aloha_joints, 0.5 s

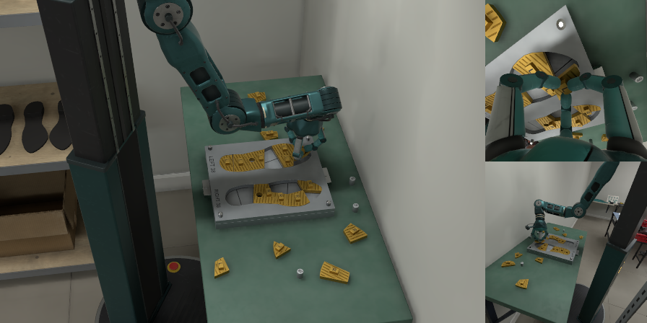R joints -33 15 78 39 -108 73, 344 252 60, -1 1 -100, 85 -53 -1, 16, tips 0 -19 136, 10 6 136, -16 9 136. Torso joints 844. Base. Camera 629 -1075 1339, -24 67 -70, 94 33 0
[-0.579, 0.269, 1.363, 0.674, -1.891, 1.273, 0.11, 0.000, -0.019, 0.136, 0.010, 0.006, 0.136, -0.016, 0.009, 0.136, 0.844, 0.000, 0.000, 0.000]

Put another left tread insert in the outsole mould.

[-0.582, 0.286, 1.288, 0.657, -1.857, 1.238, 0.01, 0.000, 0.000, 0.121, -0.012, -0.006, 0.114, 0.009, -0.005, 0.113, 0.844, 0.000, 0.000, 0.000]
